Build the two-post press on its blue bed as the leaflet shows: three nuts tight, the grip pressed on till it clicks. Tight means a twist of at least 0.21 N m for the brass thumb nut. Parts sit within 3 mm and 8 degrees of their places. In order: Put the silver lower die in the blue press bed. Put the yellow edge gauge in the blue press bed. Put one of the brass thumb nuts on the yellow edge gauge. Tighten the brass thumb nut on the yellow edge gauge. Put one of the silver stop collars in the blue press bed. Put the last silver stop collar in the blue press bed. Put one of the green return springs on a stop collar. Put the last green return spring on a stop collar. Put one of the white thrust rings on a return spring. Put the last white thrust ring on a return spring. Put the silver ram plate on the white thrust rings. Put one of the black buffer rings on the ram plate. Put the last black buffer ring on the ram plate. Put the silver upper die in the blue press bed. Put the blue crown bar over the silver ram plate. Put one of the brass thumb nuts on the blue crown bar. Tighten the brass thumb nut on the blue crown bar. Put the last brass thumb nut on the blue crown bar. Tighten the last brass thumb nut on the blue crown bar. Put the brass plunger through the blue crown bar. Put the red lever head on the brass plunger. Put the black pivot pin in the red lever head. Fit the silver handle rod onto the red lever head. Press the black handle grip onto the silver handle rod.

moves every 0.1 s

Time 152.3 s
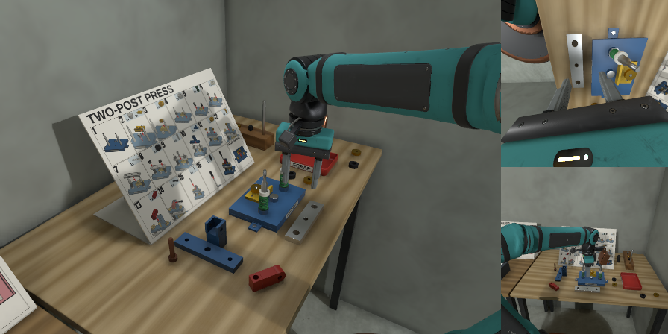C530 R530607413499600500406499534052

R516552493500518499500
R509541495500513500500
R505525497
hold
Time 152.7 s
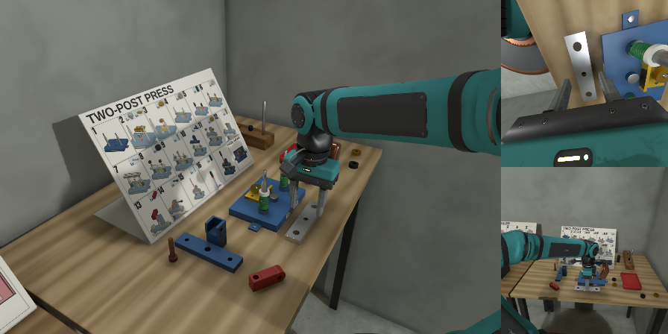C530 R534621412500600500413500549052

hold
R501501499
hold
hold
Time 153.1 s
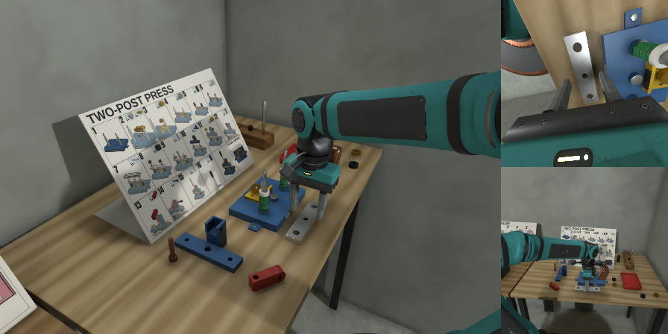C530 R534622411500600500413500549052

hold
hold
hold
hold
R501499501
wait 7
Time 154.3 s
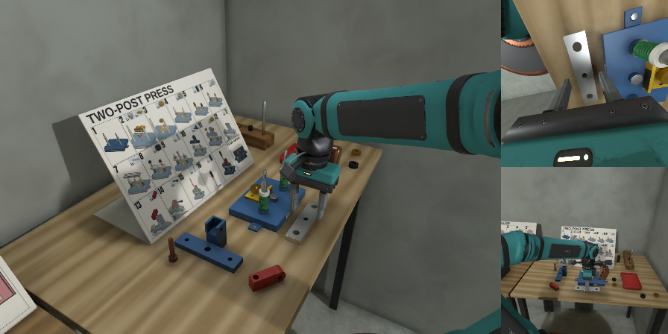C530 R534622412500600500413500549052

R500508500
R501517500
R501522500
R501520500
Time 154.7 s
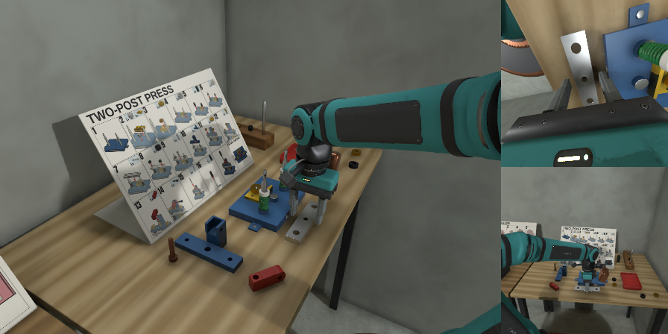C530 R534626412500600500413500549052

R501513500
hold
hold
R501500499500500500460
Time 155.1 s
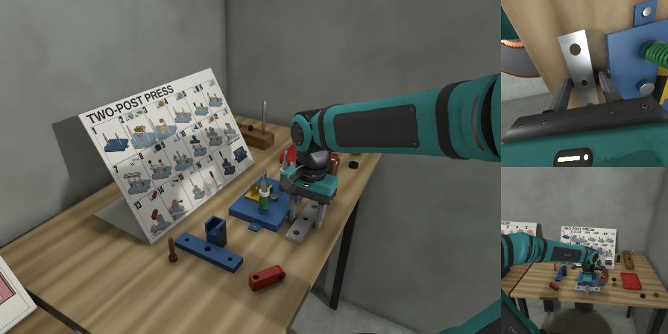C530 R534630412500600500413500549048

R501499499500500500460
R500499499500500500463
hold
hold
R501499500
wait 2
R501490500
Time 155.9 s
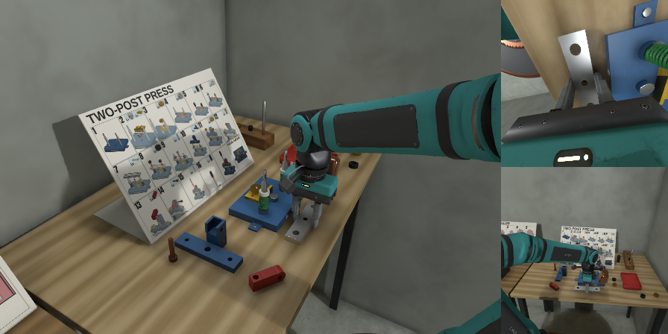C530 R534630412500600500413500549036

R501481500
R501467500
R501460499
R501461499
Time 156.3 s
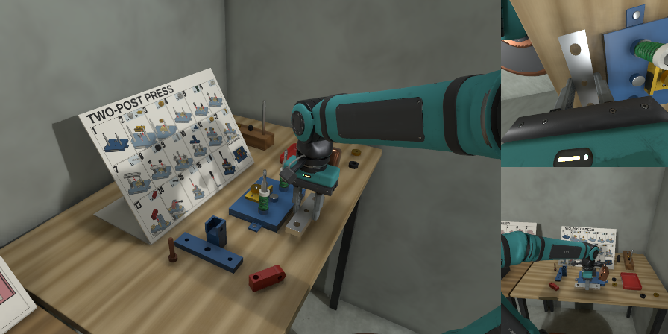C530 R534622412500600500413500549036

R501468499
R500480500
hold
hold
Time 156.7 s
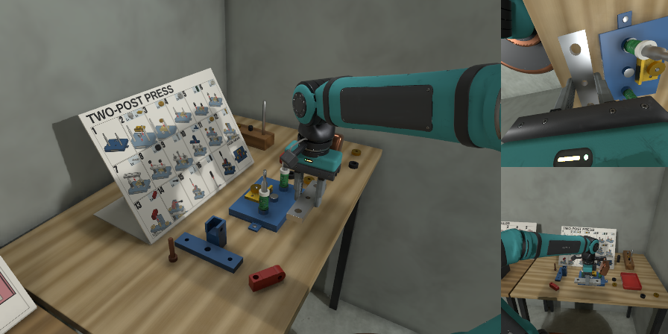C530 R534615412500600500413500549036

R501498500
hold
hold
R497490503
R493481507
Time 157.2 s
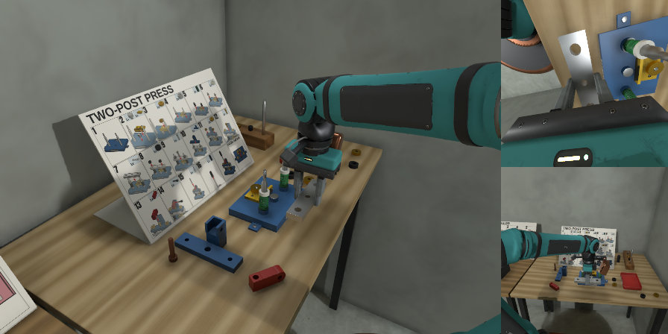C530 R534613412500600500413500549036

R486468514
R480458519
R475452524
R472451526
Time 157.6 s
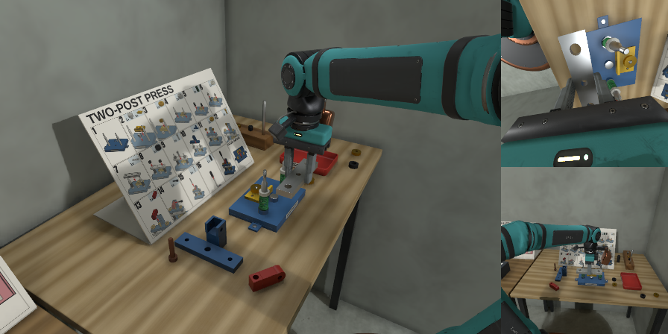C530 R527601418500600500413500549036

R469458529
R468469530
R474487524
R483503515
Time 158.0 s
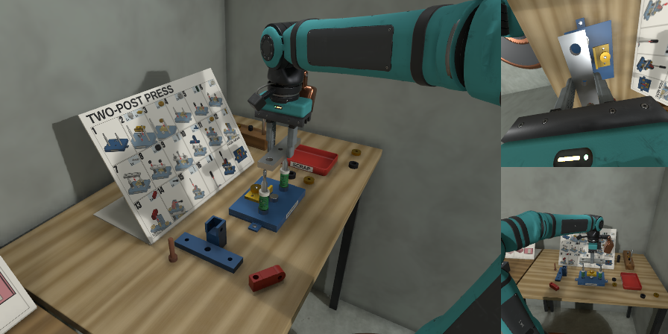C530 R518592427500600500413501549036

R493509507
hold
R500502500
hold
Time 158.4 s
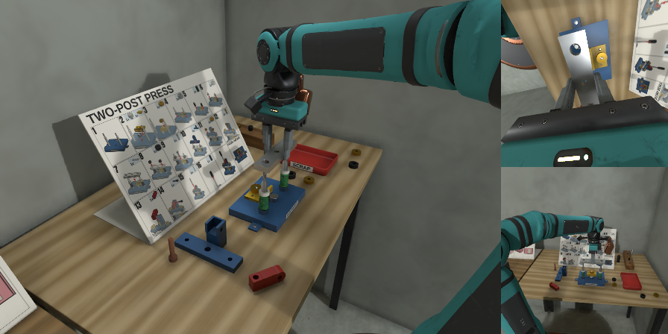C530 R517595428500600500413500549036

hold
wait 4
R501506499
R501514499
R501523499
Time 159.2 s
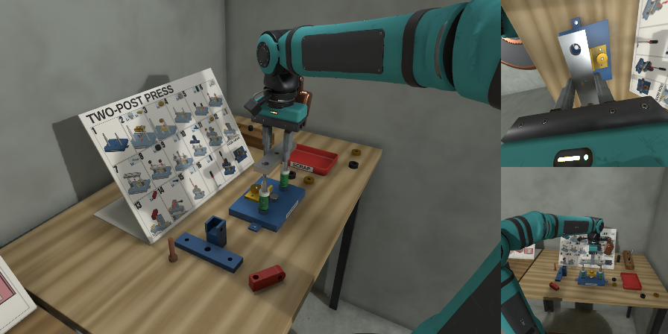C530 R517596428500600500413500549036

R501527499
R501526499
R501523499
R500519499
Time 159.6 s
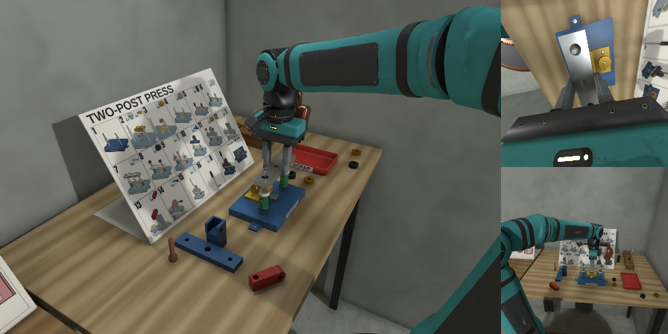C530 R517605428500600500413500549036

R500517499
R500512499
hold
hold
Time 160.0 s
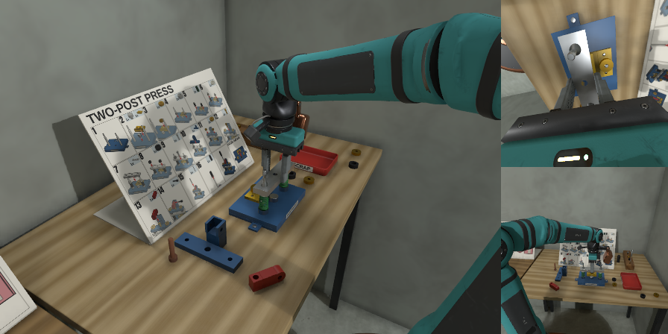C530 R517610428500600500413500549036

hold
R501500499500500500515
R501500499500500500509
hold
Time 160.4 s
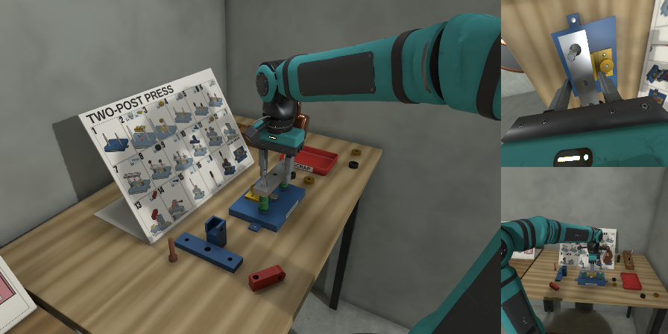C530 R517610428500600500413500549047

hold
hold
hold
R501487500
R502474501
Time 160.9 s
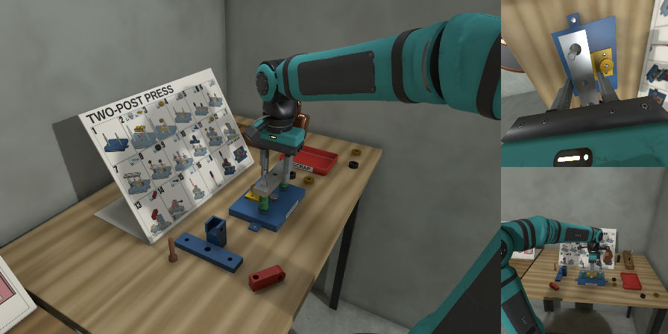C530 R517609428500600500413500549045

R510459506
R520453513
R534461524
R544475534500501500500
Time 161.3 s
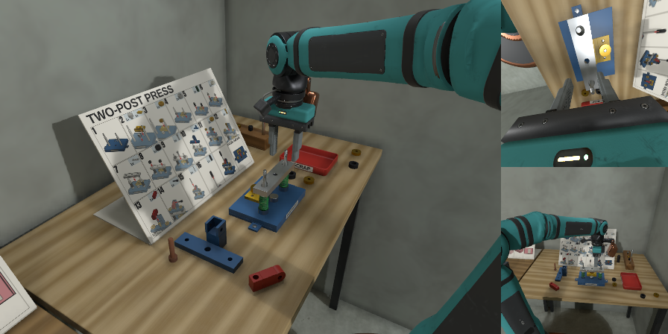C530 R523596433500600500413500549045

R551490540500502500500
R554501543
R555509543501502499500
R555515543501502499500
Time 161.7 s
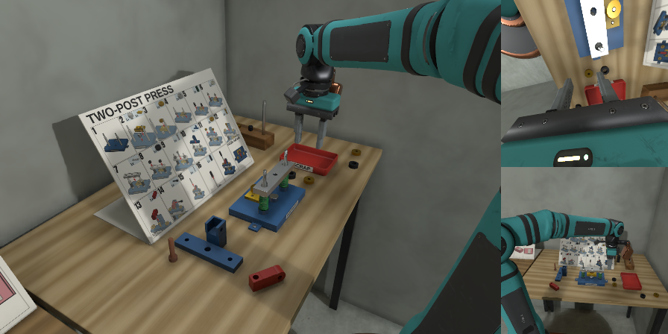C530 R539596446499600500414499551045

R554519543501502499500
R554521543500502499500
R553524543500502499500
R552527542500502499500
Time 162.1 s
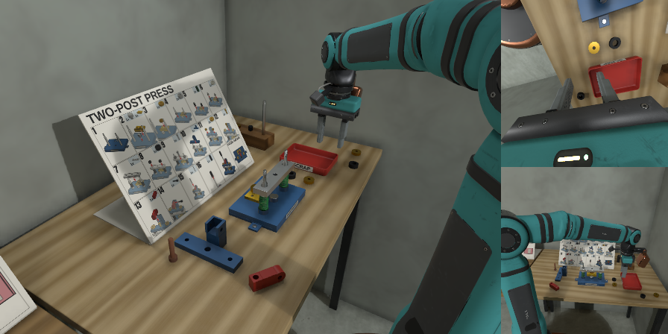C530 R554602458499600499415500553045

R551529541501502499500
R550531539501502499500
R548534538501502499500
R545536535
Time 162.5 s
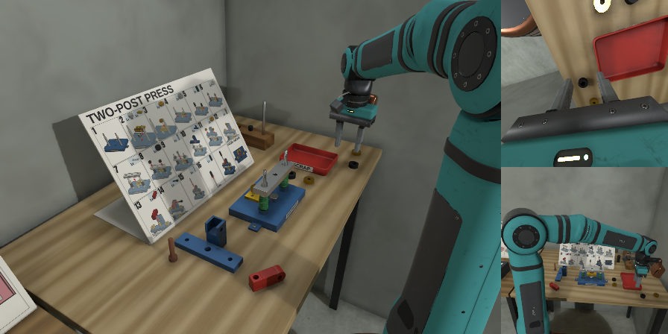C530 R569611470500600500416500555045

R535536528
R524532518501501500500
R512523509
hold
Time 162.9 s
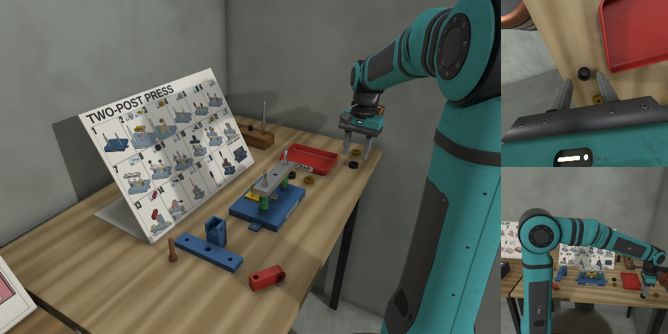C530 R579622478499600500417500556045

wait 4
R501499499
hold
hold
R501507499
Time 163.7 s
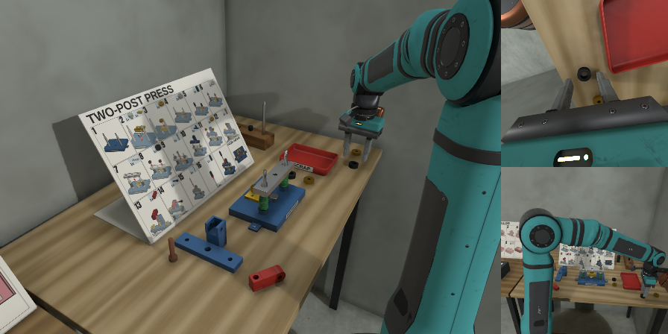C530 R579623478500600500417500556045

R501515499
R501520499
R501519499
R501512499
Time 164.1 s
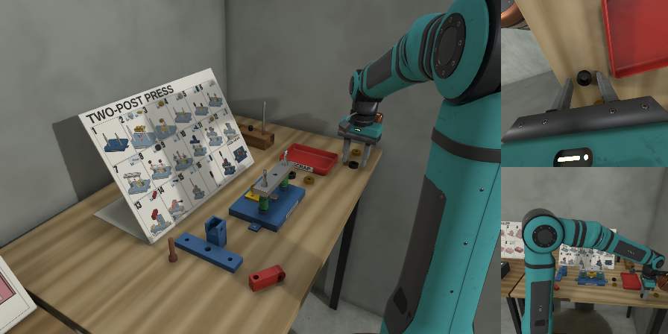C530 R579628478500600500417500556045

hold
hold
R500500499500500500460
R500499499500500500460
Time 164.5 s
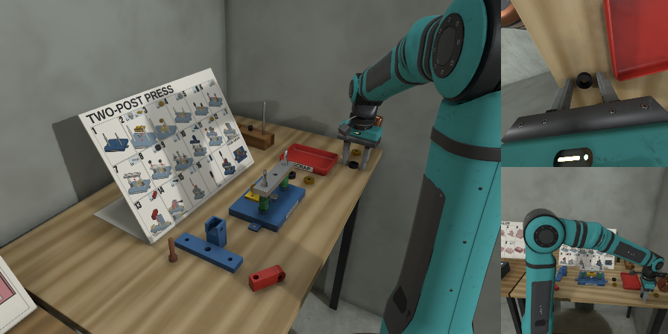C530 R579630478500600500417500556043

R500499499500500500460
R500499499500500500473
hold
R501499499
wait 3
R500490499
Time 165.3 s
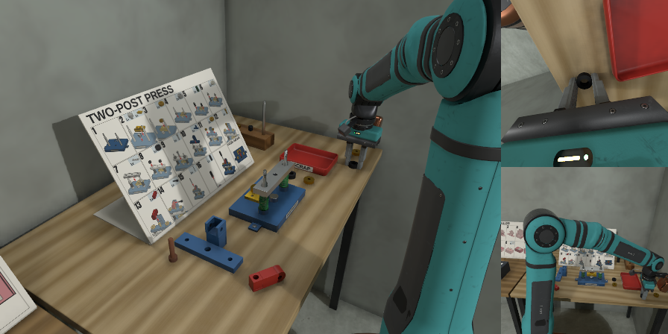C530 R579630478500600500417500556027

R500480499
R500467499
R501459499
R501461499
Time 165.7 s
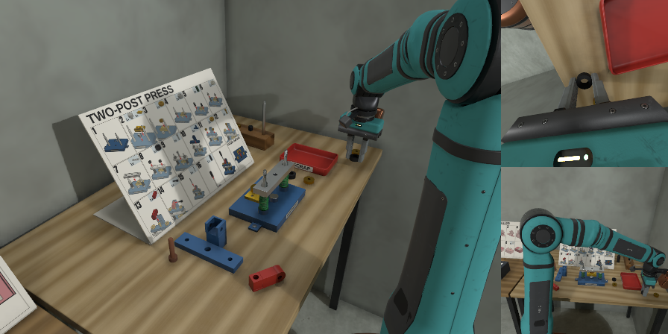C530 R579624478500600500417500556027

R501469499
R501481499
hold
hold
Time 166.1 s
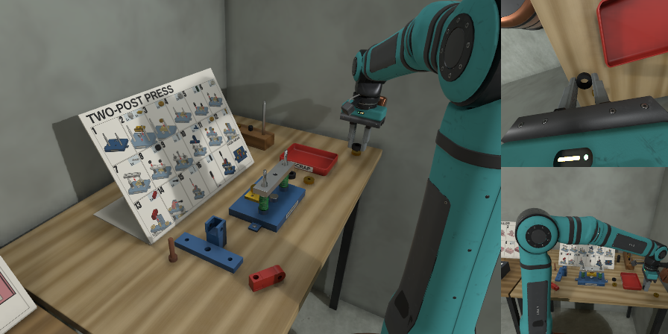C530 R579615478500600500417500556027

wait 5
R500498498
hold
hold
hold
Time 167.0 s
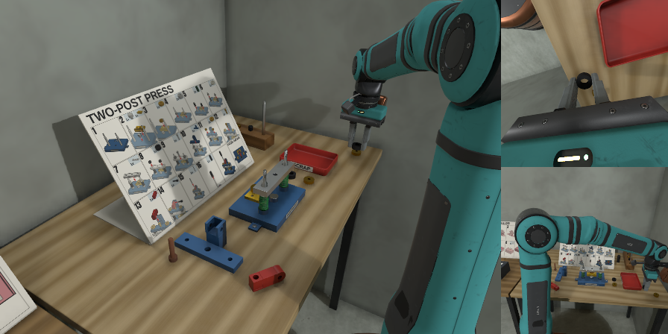C530 R579615478500600500417500556027

hold
R494495493
R485490485
R472484473
R462479464
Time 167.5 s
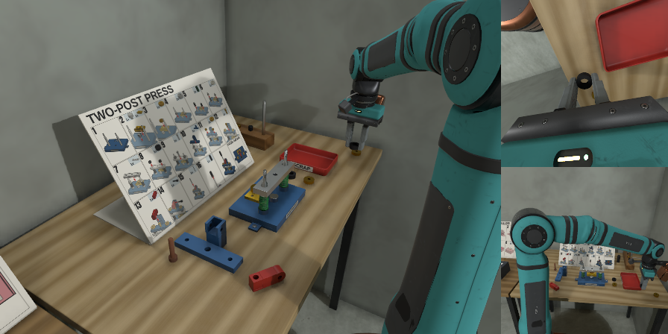C530 R575613475500600500417500556027

R456478458
R453477455
R452478454
R451479453
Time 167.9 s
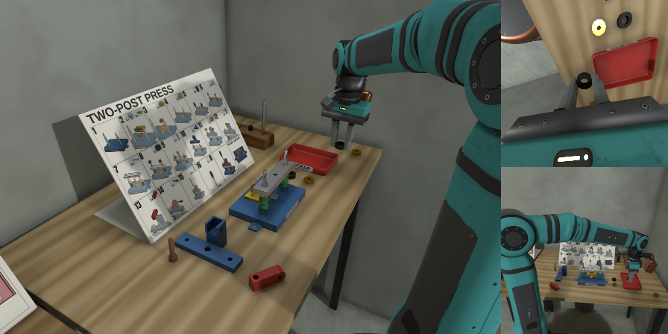C530 R561606462501600501417500556027

R451480453
R451480453499499501500
R450481453499498501500
R450482453499497501500
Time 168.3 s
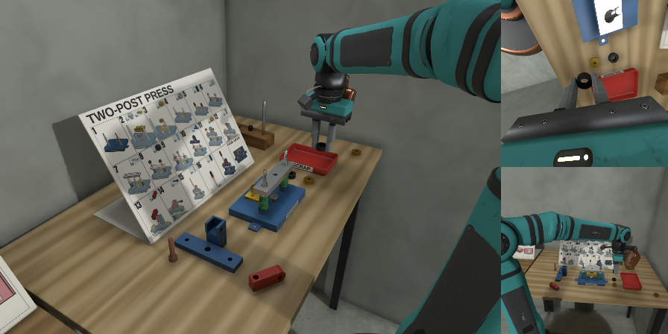C530 R545600447501600500417500555027

R450482453
R450483452500497501500
R450484452500497501500
R450486452500497501500
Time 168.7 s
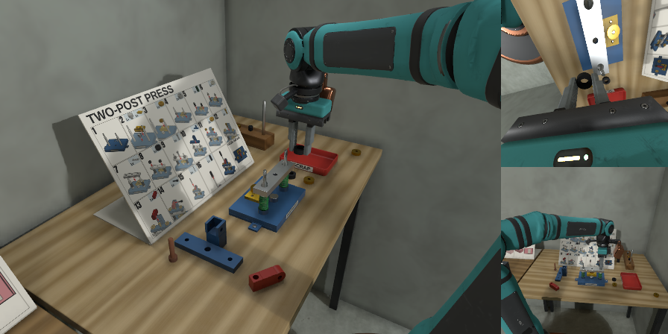C530 R529595433501600501415500553027

R450489453499497501500
R452492455
R461501464499498501500
R474508475
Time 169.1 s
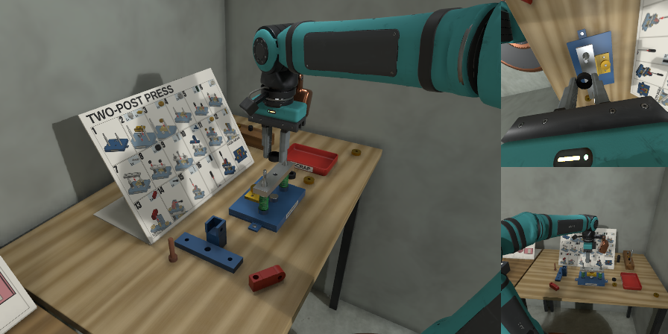C530 R515592421501600500414500551027

R486509486
R494506493
hold
hold
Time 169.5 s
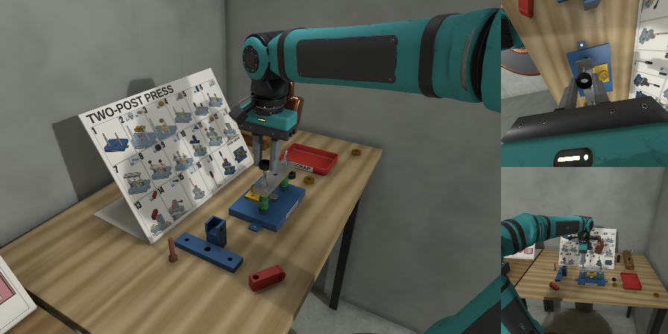C530 R510595416500600500413500550027

hold
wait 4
R501505500
R500511500
R500520500
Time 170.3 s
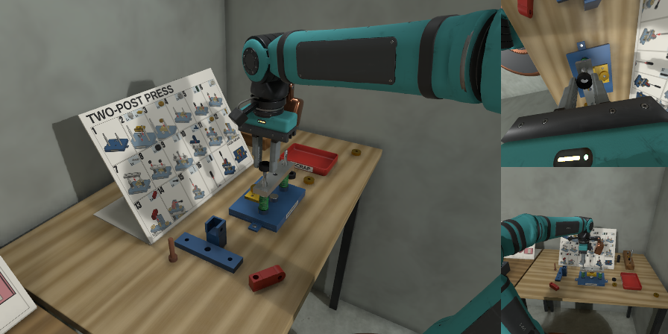C530 R510596416500600500413500550027

R500525500
R501524500
R501519500
R501514500
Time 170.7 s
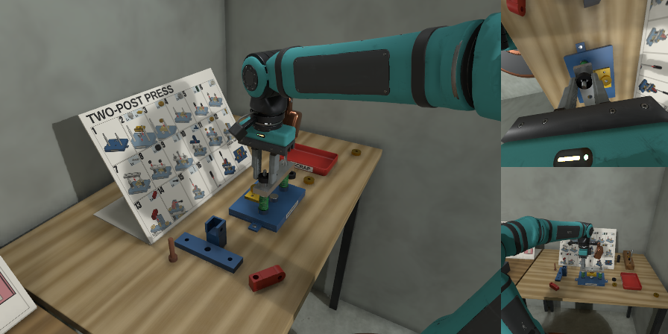C530 R510604416500600500413500550027

R501510499
R501507499
hold
hold
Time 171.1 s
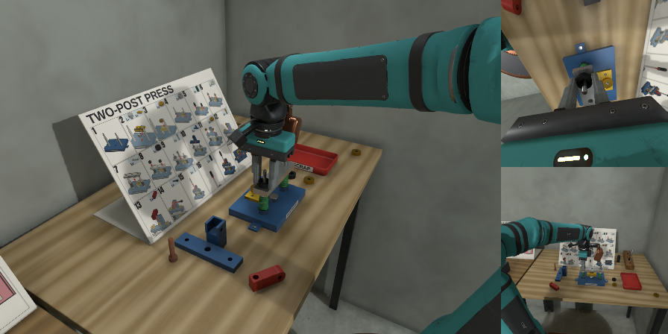C530 R510607416500600500413500550027

hold
hold
R501499500500499500515
R501499500500499500510
hold
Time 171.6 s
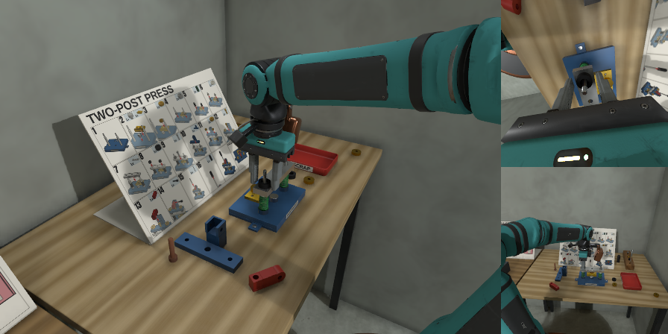C530 R510607416500600500413500549040

hold
hold
hold
R500491499
R500481499
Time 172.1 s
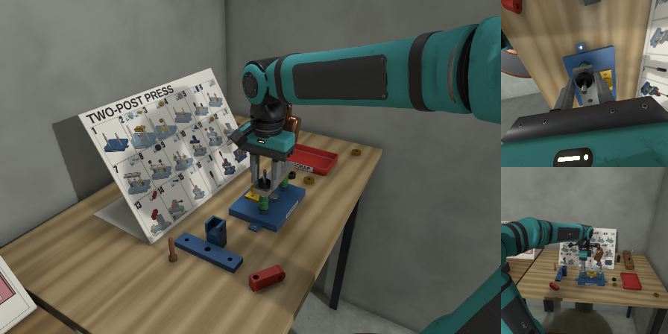C530 R510607416500600500413500549037

R500466499
R502456502500500500503
R510457515500501500500
R518466531500501500504
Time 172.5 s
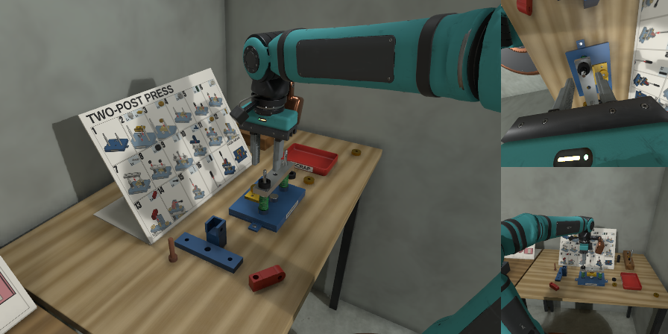C530 R511594418500600500413500549042

R525482546500502500500
R529496554
R530509557500502499500
R530517558500502499500
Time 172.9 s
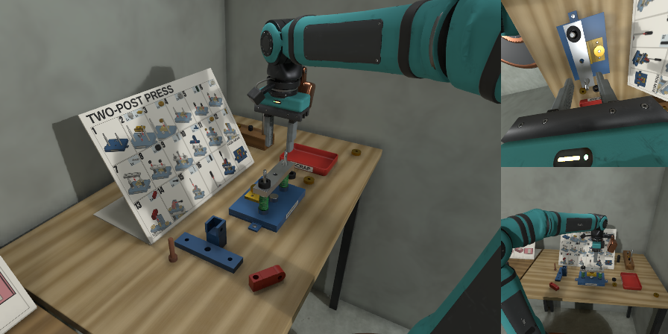C530 R518592432499600500414500551042

R528525556500503499500
R526531554501503500505
R523538550
R519544546501502500500
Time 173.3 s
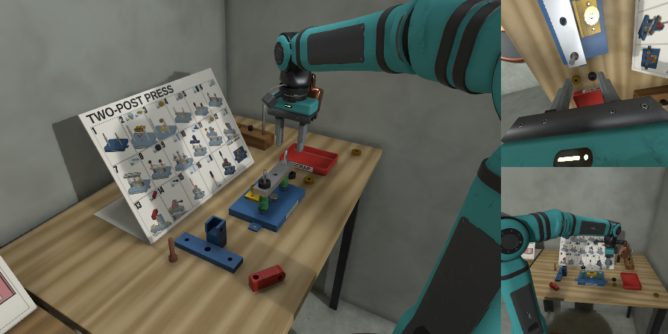C530 R527602451499600499415500553047

R515550540501502499497
R511553533501503499500
R506549523
R503540513
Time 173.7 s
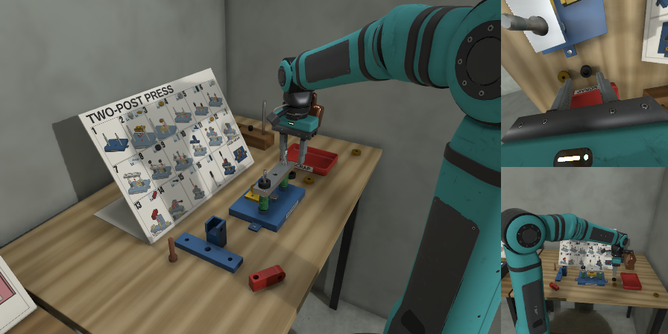C530 R531618462500600500417500556044

R501526506
hold
hold
hold
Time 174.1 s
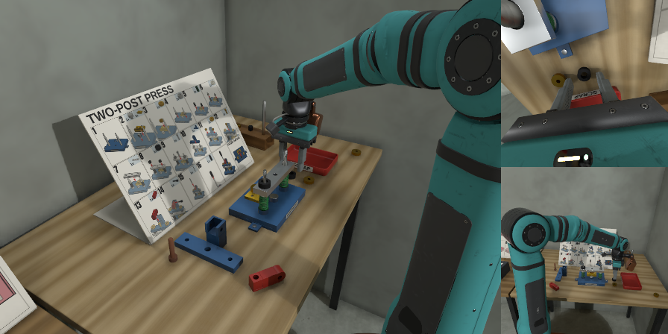C530 R531623463500600500417500556044

hold
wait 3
R501507499
R501515499
R501520498
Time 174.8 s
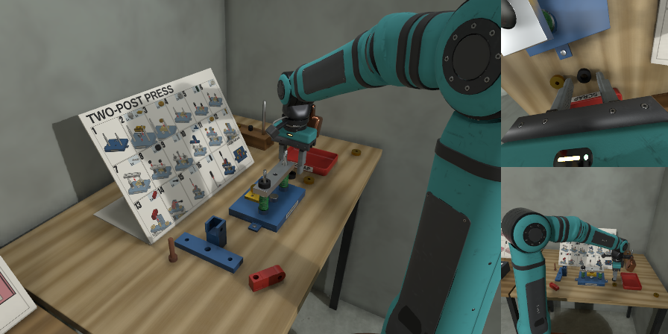C530 R531626463500600500417500556044

R501519498
hold
R501506499
hold
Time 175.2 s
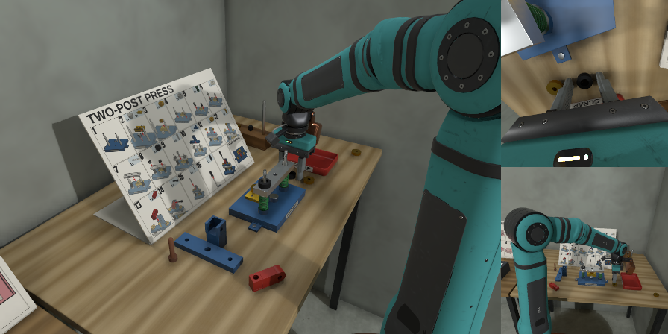C530 R531630463500600500417500556044

R501500499500500501460
R500499499500500501460
R500498499500500500462
hold
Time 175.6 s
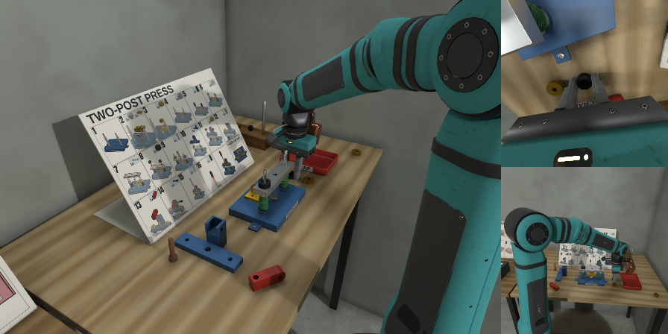C530 R531630463500600500417500556026

hold
R501499499
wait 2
R501490499
R500480499
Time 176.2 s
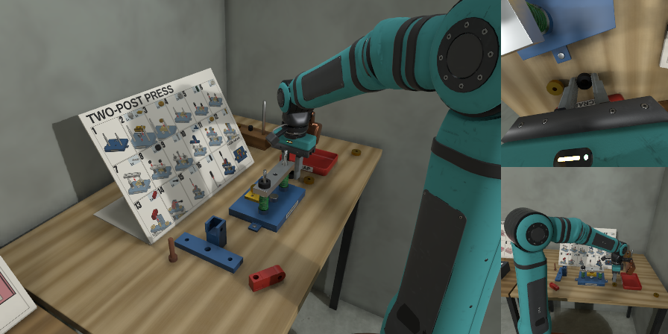C530 R531629463500600500417500556026

R500467499
R501459499
R501461500
R501469499
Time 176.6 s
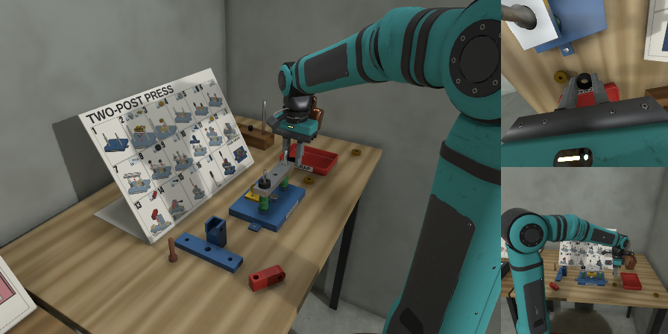C530 R531618463500600500417500556026

R500481499
R500490499
hold
hold
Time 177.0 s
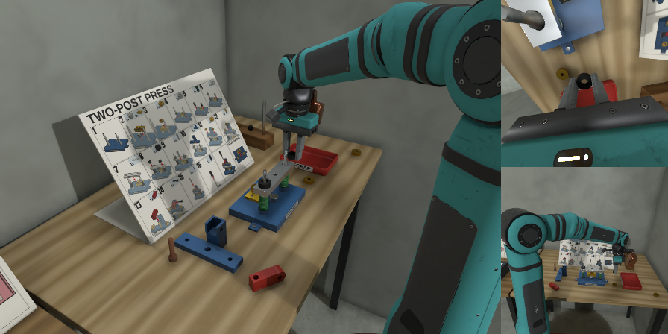C530 R531615463500600500417500556026

hold
R499490494
R498481488500499501500
R495467479500498501500
R493457472500497500500
